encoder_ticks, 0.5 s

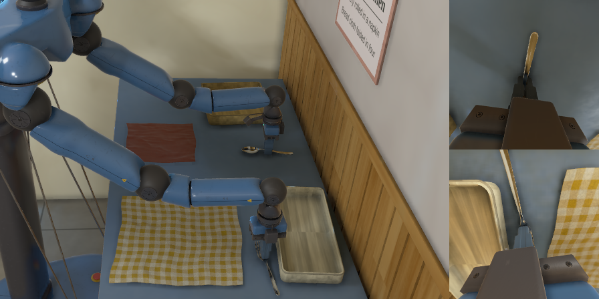R joints -4 50 47 0 -96 77, 701 -172 24, 1 -1 -100, -96 -30 0, 0. L joints 14 50 45 0 -95 -5, 685 361 14, 0 0 -100, 16 -99 0, 7. Torso joints 587. Base. Camera 649 -1379 1201, -6 82 -57, 99 11 6
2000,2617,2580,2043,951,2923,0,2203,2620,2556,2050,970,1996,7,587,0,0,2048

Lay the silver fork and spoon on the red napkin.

2053,2643,2599,2050,903,2872,28,2203,2620,2554,2050,971,1996,0,587,0,0,2048
